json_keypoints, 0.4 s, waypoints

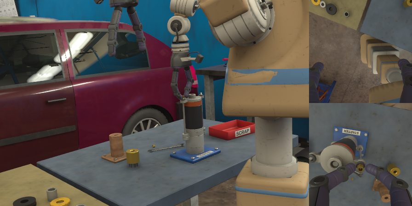R 330 -168 233, 0 0 -100, 29 96 0, 16, tips 0 -16 146, 0 16 146. L 301 240 426, 0 0 -100, 0 -100 0, 126, tips 0 75 146, 0 -74 147. Base. Camera -158 1050 470, 43 -88 -19, -90 -43 -7
{"right": {"points": [330.3, -168.8, 353.3, 325.1, -185.6, 233.3, 335.5, -151.1, 233.4], "thumb": [0.0, -16.4, 145.6], "index": [0.0, 16.2, 146.3]}, "left": {"points": [301.1, 240.1, 545.9, 301.0, 167.1, 425.9, 301.0, 313.2, 425.9], "thumb": [0.0, 74.6, 146.0], "index": [0.0, -74.1, 146.5]}, "base": [0.0, 0.0, 0.000]}

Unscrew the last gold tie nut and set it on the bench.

{"right": {"points": [331.5, -168.9, 352.1, 315.7, -177.8, 232.1, 347.4, -160.2, 232.1], "thumb": [0.0, -16.5, 145.6], "index": [0.0, 15.5, 146.2]}, "left": {"points": [300.8, 240.2, 546.0, 300.8, 167.3, 426.0, 300.8, 313.4, 426.1]}, "base": [0.2, -0.1, 0.000]}
